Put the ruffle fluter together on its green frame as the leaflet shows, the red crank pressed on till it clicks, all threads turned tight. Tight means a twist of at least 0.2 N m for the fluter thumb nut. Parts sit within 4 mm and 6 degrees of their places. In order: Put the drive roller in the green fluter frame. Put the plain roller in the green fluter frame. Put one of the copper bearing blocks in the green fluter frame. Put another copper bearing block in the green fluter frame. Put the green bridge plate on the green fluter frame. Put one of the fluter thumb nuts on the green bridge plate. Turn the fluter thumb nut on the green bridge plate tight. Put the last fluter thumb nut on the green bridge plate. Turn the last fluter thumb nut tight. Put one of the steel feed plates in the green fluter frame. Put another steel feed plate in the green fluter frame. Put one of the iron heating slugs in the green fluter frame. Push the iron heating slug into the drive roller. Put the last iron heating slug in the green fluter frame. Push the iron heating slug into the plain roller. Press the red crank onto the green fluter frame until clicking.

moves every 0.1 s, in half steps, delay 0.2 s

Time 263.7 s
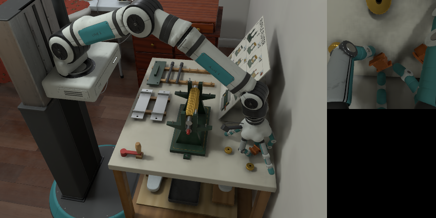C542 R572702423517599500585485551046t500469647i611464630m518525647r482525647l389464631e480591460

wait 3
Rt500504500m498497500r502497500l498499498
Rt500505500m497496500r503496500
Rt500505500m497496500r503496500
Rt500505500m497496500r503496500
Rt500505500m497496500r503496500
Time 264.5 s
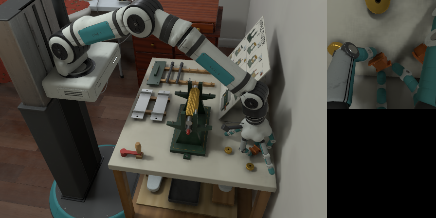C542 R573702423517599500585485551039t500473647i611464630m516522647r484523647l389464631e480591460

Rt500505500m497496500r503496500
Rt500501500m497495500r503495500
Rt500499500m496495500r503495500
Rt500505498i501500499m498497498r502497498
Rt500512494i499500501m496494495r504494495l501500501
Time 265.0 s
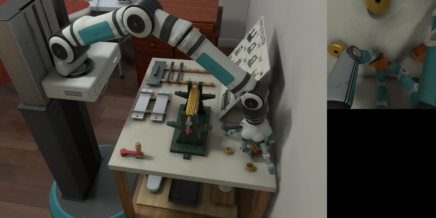C542 R573702423517599500585485551028t500477647i611464631m513517648r487518647l389464631e480591460

Rt500518491i496501504m494491493r506491493l504501504
Ri493502506m494490494r506490494l507502506
Ri493503506m496490495r505490495l507502506
Ri494502505m496489495r504490495l506502505
Ri495502503m497489495l505502504
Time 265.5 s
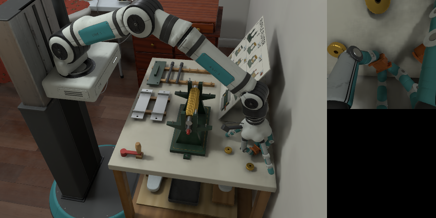C542 R573702423517599500585485551023t500480646i606465635m510517646r490517645l394465635e480591460

Ri497501502r503489495
Ri498501501
R496482501500498500500i495501503
R490454503500492500500
R481424506498482499500i495501503m497488495r502489495l501500500
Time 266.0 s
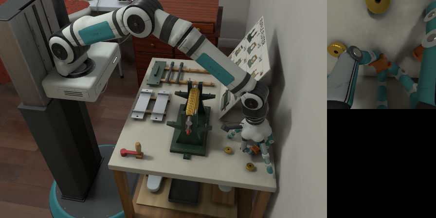C542 R572701423517599501584485552023t500480646i599468640m510516646r490516646l400467640e480590460

R466402512496470499500
R454392516496458499500
R452388517496454499500i498501501m498488494l504501502
R452388515495454496500l506502503
R449390514494454494500
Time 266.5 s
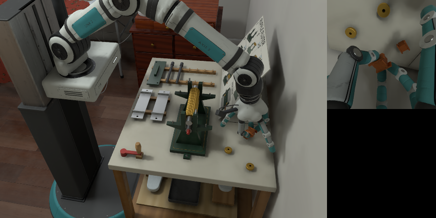C542 R563675427518598503564486575023t500479646i594469643m510516646r489516646l402468640e468571464

R438396514495458496500i498501501m499488494r502489495l505502503
R424404516495462496500r501489495l505502502
R409422517496466499500
R395446514499470502500
R391478509502478505500
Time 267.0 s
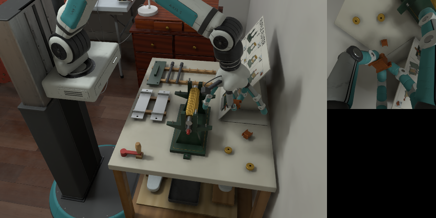C542 R548650431522598505533488594023t500479647i592470644m511516645r489516645l410471645e451555470

R392512505505486510500
R403532504508492513500t500516491i499500500m500488495
R420540504509496512500
R444542504506498508500i499500500r500489496
R470540502
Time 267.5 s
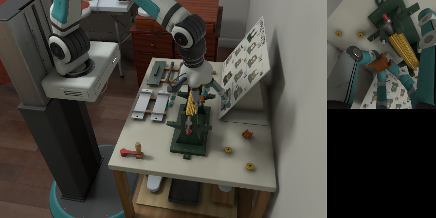C542 R520650434514598511518486597023t500479647i591471645m511515645r489516645l411471645e434546476

R487530500
R496514501499502502500
Ri499500500r499488496
hold
hold
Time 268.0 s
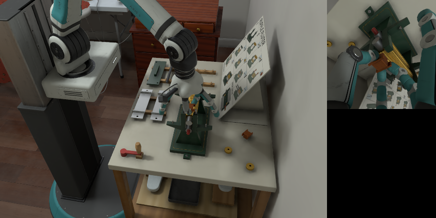C542 R514658434511599513519485597023t500479647i590471645m511515645r489516645l411471645e433546475

R496504501480500503500m501488496
R495512502459500507500
R498514506465498505500
R501514504480498502500
R498512499491500501500
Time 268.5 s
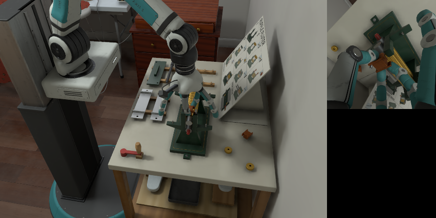C542 R513660434508600495519504598023t500479647i589471645m511515646r489515646l411471645e432545478

R496508499
R497502497
R497500497
R497500497t500517490m502488495r498489495
R497502497
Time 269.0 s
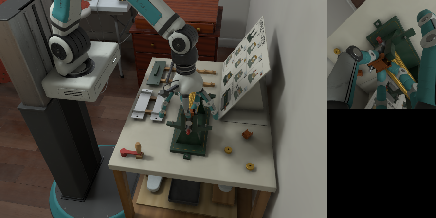C542 R514663434507599489519510598023t500479647i589471645m511515646r489515646l411471645e433545479

R497504497507500498500
R495506496516500497500
R498508495518500496500
R498506495519500494500
R499502497514500496500
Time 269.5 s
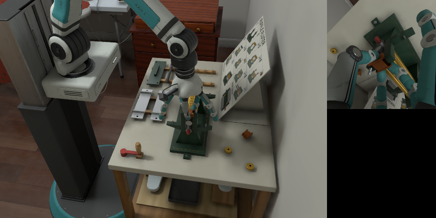C542 R513665434508600498519500598024t500479646i589471645m511515646r488516645l411471645e435546477

hold
hold
Rr497489497
Rt500513493m502491497r498492497
Rt500505498m501497499r499497499
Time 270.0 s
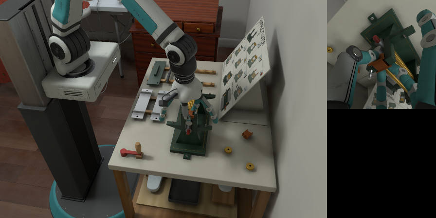C542 R514666434510599504519494598024t500479646i589471645m511515646r488516645l411471645e435547475

Rt500499500m501500500r500500499
R496500499m501500500r499500500
Rm501500500r499500500
Rt500500499m501500500r499500500
Rt500497500i503499499m503503500r498502500l497499499
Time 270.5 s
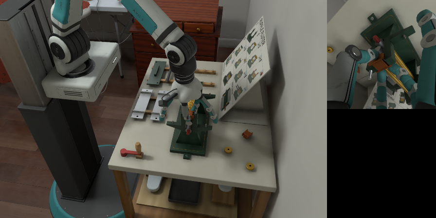C542 R513666433510599504519494598027t500477647i589471645m512517646r488517646l411471645e435546475

Rt500496500m503504500r497503500
Rt500497500r497503500
Ri507498496l493498496
Ri513496492l487496492
Ri515496490r500501501l487496492
